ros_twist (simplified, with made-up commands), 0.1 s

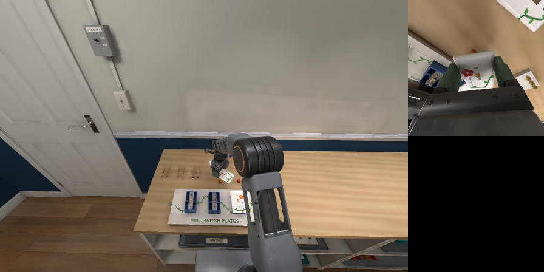R 537 80 94, -2 -3 -100, 82 -57 0, 69. Base. Camera 27 167 731, 80 0 -60, 1 -100 0

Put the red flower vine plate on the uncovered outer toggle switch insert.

twist: {linear: {x: -0.151, y: 0.186, z: 0.032}, angular: {x: -0.02, y: 0.06, z: -1.19}}
gripper: {position: 0.059}
cmd_vel: {linear: {x: 0.000, y: 0.000}, angular: {z: 0.00}}
